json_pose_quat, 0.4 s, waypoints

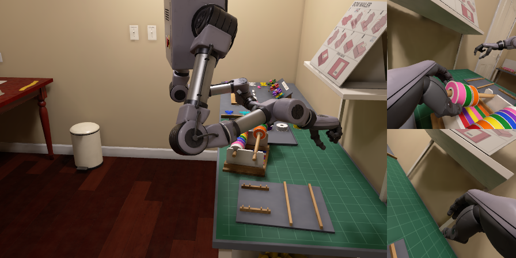R 410 -310 217, 42 0 -91, 88 25 41, 30, tips 15 24 124, 22 69 125, 5 69 126, -11 40 66, -27 38 59. L 334 95 134, -28 -77 -57, -83 49 -25, 52, tips 15 -14 124, 24 -81 125, 5 -81 125, -12 -42 56, -28 -40 51. Base. Camera -200 -1217 670, 16 91 -38, 99 -17 0
{"right": {"position": [0.410, -0.310, 0.217], "rotation": [0.171, 0.596, 0.773, 0.133], "gripper": 0.030, "thumb": [0.015, 0.024, 0.124], "index": [0.022, 0.069, 0.125], "middle": [0.005, 0.069, 0.126], "ring": [-0.011, 0.040, 0.066], "little": [-0.027, 0.038, 0.059]}, "left": {"position": [0.334, 0.095, 0.134], "rotation": [0.333, 0.390, -0.797, 0.320], "gripper": 0.052, "thumb": [0.015, -0.014, 0.124], "index": [0.024, -0.081, 0.125], "middle": [0.005, -0.081, 0.125], "ring": [-0.012, -0.042, 0.056], "little": [-0.028, -0.040, 0.051]}, "base": [0.000, 0.000, 0.000]}

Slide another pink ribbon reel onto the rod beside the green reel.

{"right": {"thumb": [0.015, 0.024, 0.125], "index": [0.023, 0.069, 0.125], "ring": [-0.012, 0.040, 0.065]}, "left": {"position": [0.333, 0.092, 0.130], "rotation": [0.338, 0.389, -0.793, 0.325], "gripper": 0.039, "thumb": [0.014, -0.014, 0.124], "index": [0.024, -0.080, 0.125], "middle": [0.005, -0.080, 0.125], "ring": [-0.011, -0.041, 0.057], "little": [-0.027, -0.040, 0.051]}}
